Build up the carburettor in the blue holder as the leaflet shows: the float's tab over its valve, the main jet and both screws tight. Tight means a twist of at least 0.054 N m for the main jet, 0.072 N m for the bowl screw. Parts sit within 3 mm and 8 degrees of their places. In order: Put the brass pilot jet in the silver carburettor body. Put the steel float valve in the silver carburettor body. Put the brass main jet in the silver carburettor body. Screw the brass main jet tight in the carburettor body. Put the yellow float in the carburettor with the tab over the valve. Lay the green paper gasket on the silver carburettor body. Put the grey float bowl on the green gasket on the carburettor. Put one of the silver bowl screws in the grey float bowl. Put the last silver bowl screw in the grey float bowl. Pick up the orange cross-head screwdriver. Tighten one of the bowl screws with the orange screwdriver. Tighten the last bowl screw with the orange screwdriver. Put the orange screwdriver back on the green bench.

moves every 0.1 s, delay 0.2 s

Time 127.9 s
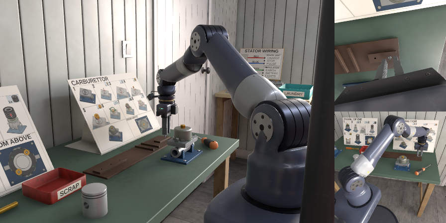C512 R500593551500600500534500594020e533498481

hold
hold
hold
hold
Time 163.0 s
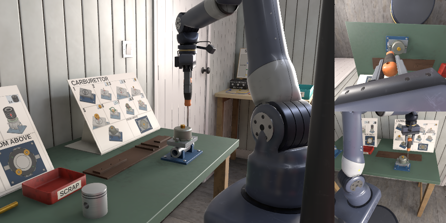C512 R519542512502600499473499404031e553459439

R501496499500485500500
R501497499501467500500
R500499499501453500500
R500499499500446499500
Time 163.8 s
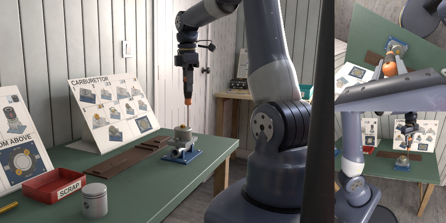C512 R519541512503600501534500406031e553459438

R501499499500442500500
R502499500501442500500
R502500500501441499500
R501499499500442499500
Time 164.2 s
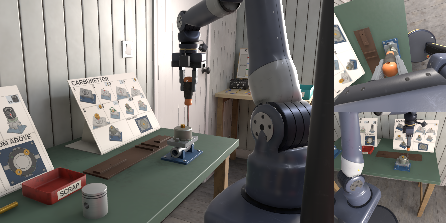C512 R520541512501600502594500467031e554458437

R501499500500442499500
R502500500500442500500
R502500500500442500500
R501499500501441500500
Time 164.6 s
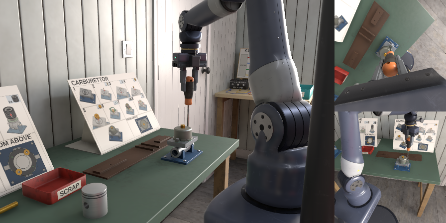C512 R520541512499600502585499553031e555458436

R501499500501441499500
R501499500500442499500
R500500501500442499500
R500500501501442500500
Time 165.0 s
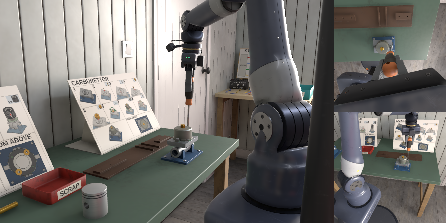C512 R520541512497600501512500599031e555458437

R500499501500444500500
R500499500500450500500
R500503500500470500500
R500505500501489500500
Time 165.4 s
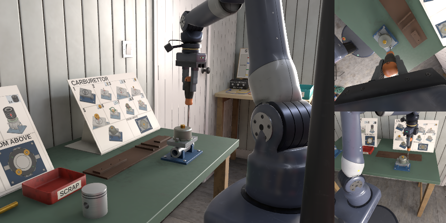C512 R520541512498600498432500573031e554459438

R500504500
R501502500500500500500
hold
hold
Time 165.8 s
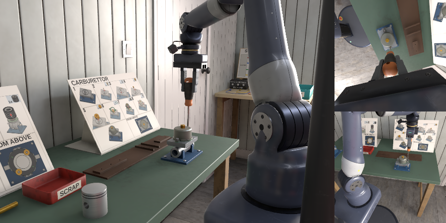C512 R520542512498600498415500552031e554459439

R501502499500522500500
R501502498500545500500
R500502498500554500500
R500502499500556500500
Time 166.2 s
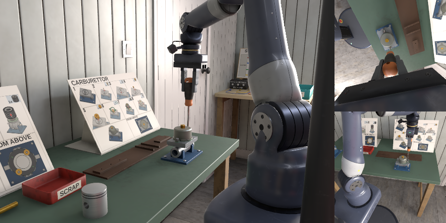C512 R520542512498600498417500556031e554459439

R500502499499558501500
R500502499500559501500
R500502499500558501500
R500502499500559501500
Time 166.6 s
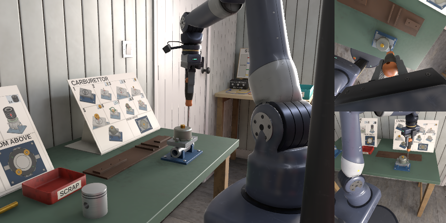C512 R520542512497600500494500600031e555458437

R500502500500558501500
R499502500500558501500
R499502500500559501500
R499502500500558501500
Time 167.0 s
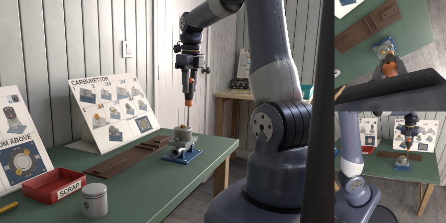C512 R520542511498600502564499577031e555458436

R500502501500559501500
R500502501500558501500
R500502501500558501500
R500502501500558500500
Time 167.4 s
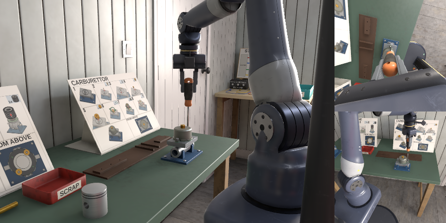C512 R520542511501600503600499500031e554458437

R500502501500558500500
R500502501500559500500
R501502501500558500500
R501502501500558500500
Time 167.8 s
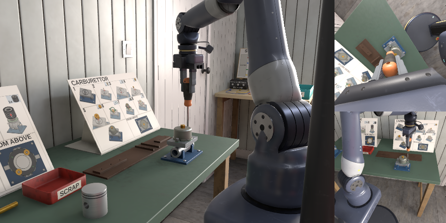C512 R519542512502600501555500417031e553459438

R501502501500556500500
R501501500500550500500
R501499500500531500500
R501496500500509500500
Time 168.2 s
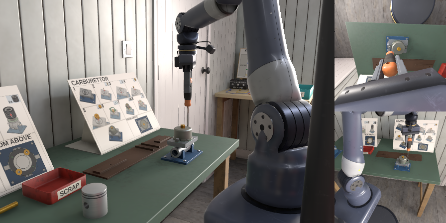C512 R519542512503600499473499404031e553459439

R501496500500485500500
R501497499501466500500
R500499498501453500500
R500499498500446500500
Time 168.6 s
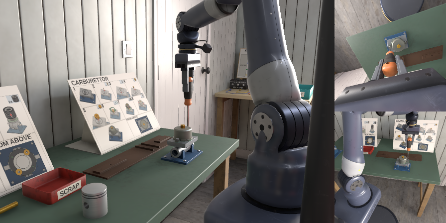C512 R520541513502600498458500409031e553459439

R500499499500442499500
R501499499500442499500
R501500499500442500500
R501500499500442500500
